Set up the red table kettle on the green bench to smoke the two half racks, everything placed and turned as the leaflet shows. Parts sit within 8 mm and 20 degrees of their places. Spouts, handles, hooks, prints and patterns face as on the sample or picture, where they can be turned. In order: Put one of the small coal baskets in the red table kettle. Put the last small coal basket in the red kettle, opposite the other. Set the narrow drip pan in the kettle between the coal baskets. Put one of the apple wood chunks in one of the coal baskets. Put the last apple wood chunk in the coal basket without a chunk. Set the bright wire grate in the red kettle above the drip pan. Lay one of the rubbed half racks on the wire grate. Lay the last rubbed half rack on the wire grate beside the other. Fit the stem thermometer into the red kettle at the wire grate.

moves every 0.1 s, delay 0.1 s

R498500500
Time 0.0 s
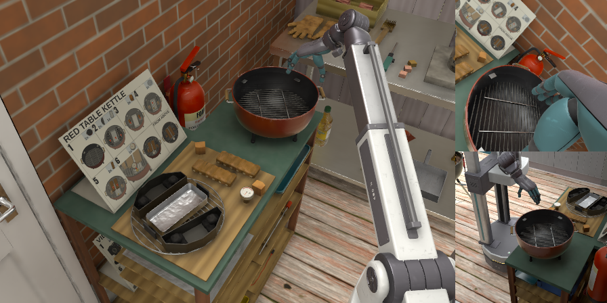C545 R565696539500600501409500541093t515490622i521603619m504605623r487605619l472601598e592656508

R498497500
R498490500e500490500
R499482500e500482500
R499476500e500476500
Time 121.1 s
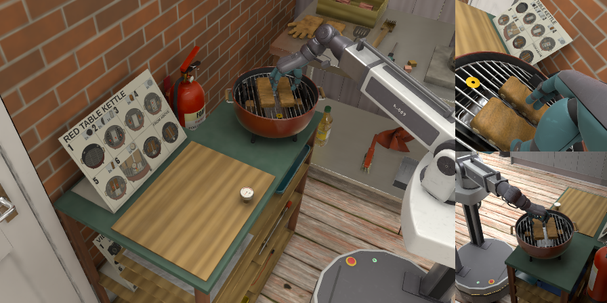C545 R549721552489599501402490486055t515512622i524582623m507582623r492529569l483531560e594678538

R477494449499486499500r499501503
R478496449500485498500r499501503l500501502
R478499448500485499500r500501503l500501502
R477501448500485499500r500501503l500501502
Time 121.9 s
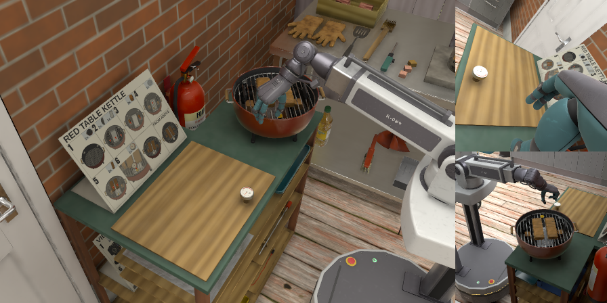C545 R532720508492600500416493446055t515512622i524582623m507582623r491531577l482532569e575677509

R478513450501485501500l500500501
R479517452501486501500
R479522453501486500500
R481527456501485499500
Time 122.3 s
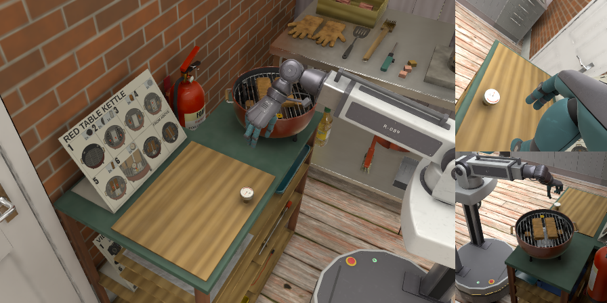C545 R524726486491600501430495429055t515512622i524582623m507582623r491532578l482532570e565682495

R482535460501485499500
R485540467501486499500
R489541477500490498500
R493539486499493496500
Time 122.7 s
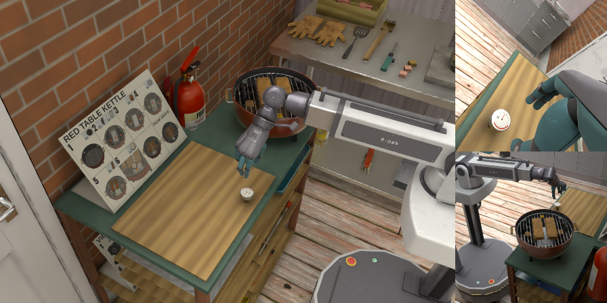C545 R518741469493600502446498416055t515512622i524582623m507582623r491532578l482532570e555694485

R496531494499496496500
R498522499499499497500
R499512500500500498500
R500504501500500499500
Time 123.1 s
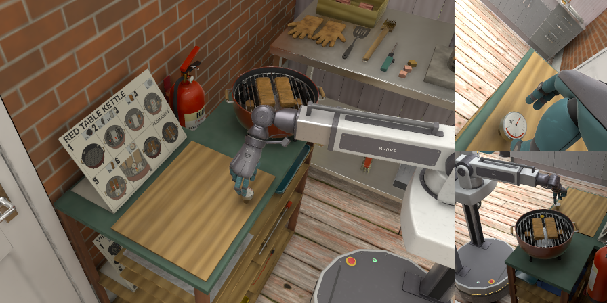C545 R516753466498600501450500414055t515512622i524582623m507582623r491532578l482532570e551702484

R500500501
hold
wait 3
R500500502
hold
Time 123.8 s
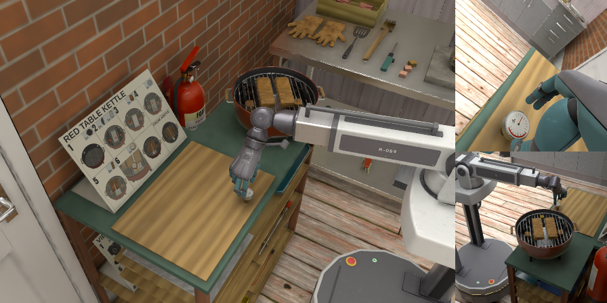C545 R516753466499600501450500414055t515512622i524582623m507582623r491532578l482532570e551702484

hold
hold
R501508501
R501515501
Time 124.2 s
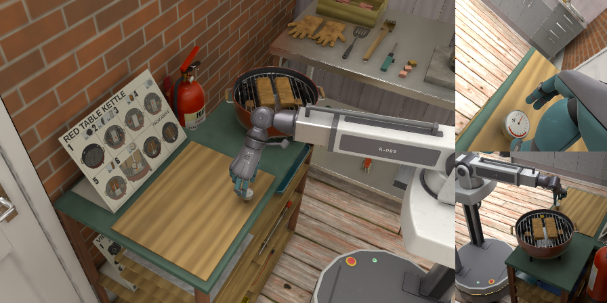C545 R517754467499600501450500414055t515512622i524582623m507582623r491532578l482532570e551703484

R501517501
R500514501
R500508501
hold
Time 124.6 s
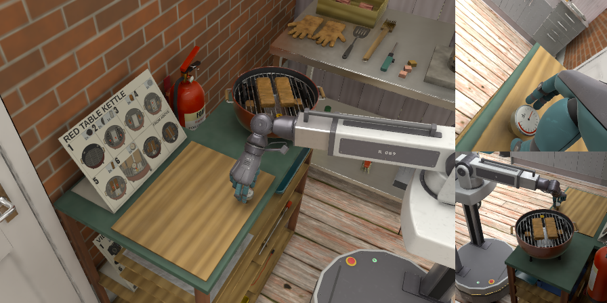C545 R517760467499600501450500414055t515512622i524582623m507582623r491532578l482532570e551708484

R500500501
Rt500504500i500498500m500496500
Rt500505500i500497500m500495500
Ri500497500m500495500
Ri500497500m500495500
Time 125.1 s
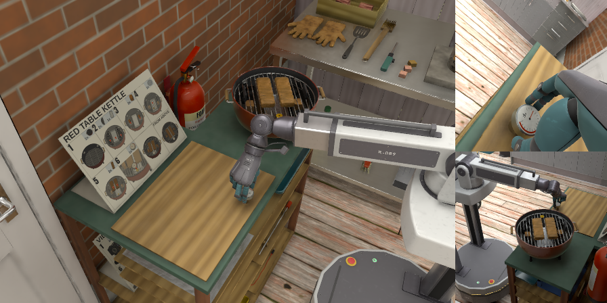C545 R517760467499600501450500414047t516516622i524579623m506577623r491532578l482532570e551708484

Rt499502500i500496500m500495500
Ri500495500m500495500
Rt500503500i500494500m500499500
Rt500498500i500493500
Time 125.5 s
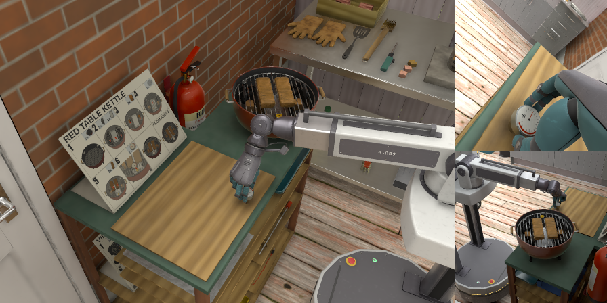C545 R517760467499600501450500414042t515517623i524574623m506574623r491532578l482532570e551708484

Rt500502499i500498500m500497499
R500500501t500508498i499496499m500495498r500499498l501500499
Rt501513497i499494499m500493498r500499496l502499496
Rt500508498i499495499m500495499
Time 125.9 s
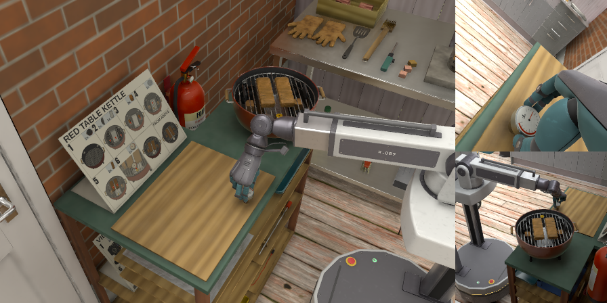C545 R517760467499600501450500414040t515518622i524573623m507573623r492531577l482532569e551708484

R500496501t500507499r500499496l502499496
R500489501500500501500r500499496l501499496
R500481502500500502500r500499496l501499496
R501476502500500502500r500499496l501500497
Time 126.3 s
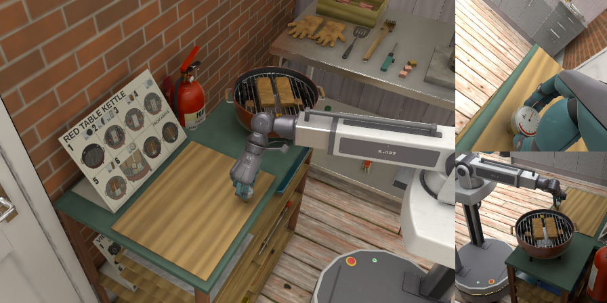C545 R517756467497600501450499414040t515518622i523573623m507573623r492530572l483530563e552704484

R504472509500503502500t501509499r500499496l501500498
R510469521500508502500t501510498i500495500m500495499r500499496l501500498
R514469530500512501500t501512498i500494500m499494499r500499496l500500498
R516470535500515500500r500499496l500500498
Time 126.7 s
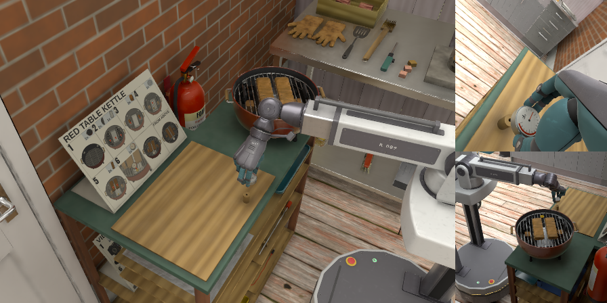C545 R521742476495600502439498421040t515518622i524572623m506573623r492528568l483530559e559694489

R516472536499517499500i499494499r500500496
R516473537499518498500m500494498l500501499
R516473538499518498500
R517475538500518498500r500500497l501501499
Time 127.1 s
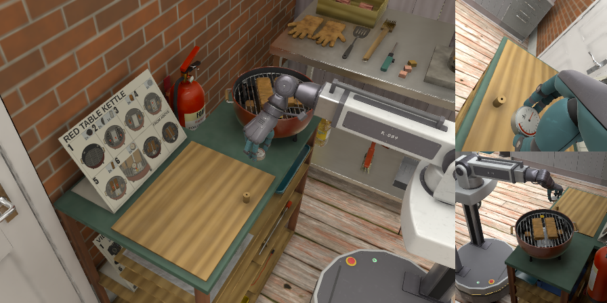C545 R527731489497600501423498437039t515518622i524572623m506572623r492529566l483531557e569685498

R518476539500518498500
R518476539500518499500
R518477539500518499500
R518479540500518499500
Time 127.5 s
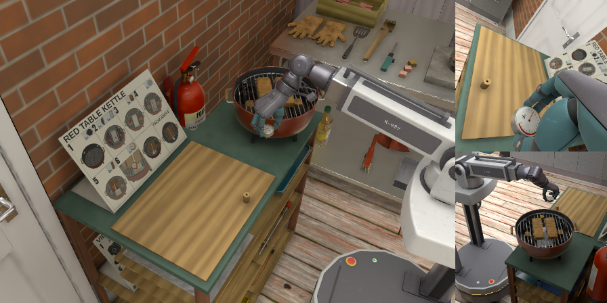C545 R535721506499600501409499460039t515518622i524572623m506572623r492529564l483531556e578676506

R518481541500518499500
R519484542500518499500
R519491541501516499500
R517500539501514500500
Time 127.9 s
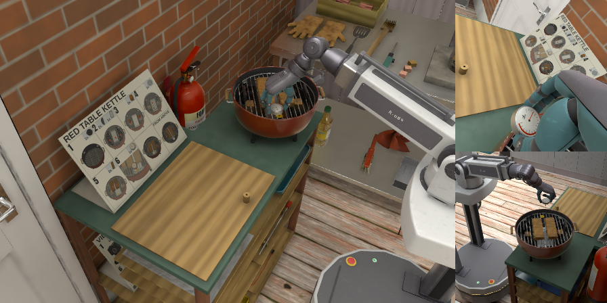C545 R543714523500600501401500484039t515518622i524572623m506572623r492528564l483531556e587671515

R513509530501509500500
R507515517
R502514507
hold
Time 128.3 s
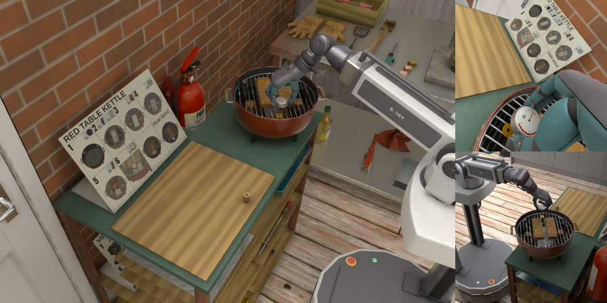C545 R546719532500600501400500492039t515518622i524572623m506572623r492528564l483531556e590674520

hold
R499500500500501500500
Rt500511498l500500501
hold
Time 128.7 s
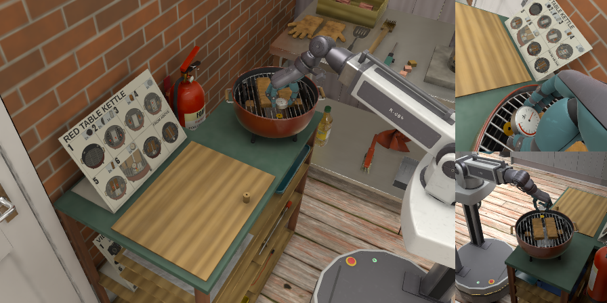C545 R546719532500600501400500493040t515518622i524572623m506572623r492528564l483531556e590675519

R499502500500499500500
R499506500499498501500
R499509500499498501500
R500509500499499501500
